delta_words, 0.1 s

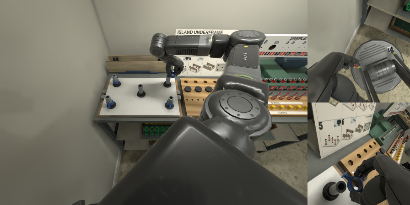R 117 456 533, 0 100 0, 94 0 33, 29, tips 15 24 124, 24 69 125, 6 68 126, -10 43 56, -22 41 51. L -178 628 -106, 68 71 -17, 56 -66 -51, 96, tips 15 12 123, 21 -106 124, 4 -106 125, -13 -107 122, -28 -104 102. Base. Head -46 54. Camera 1417, 1 81 58, 100 -1 0

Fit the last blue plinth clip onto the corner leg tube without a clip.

R left 3 down 3 away 3 cw 9 close 15t501518495i499491497m500490497r500500500l500500500 L right 0 B500500500 E501499
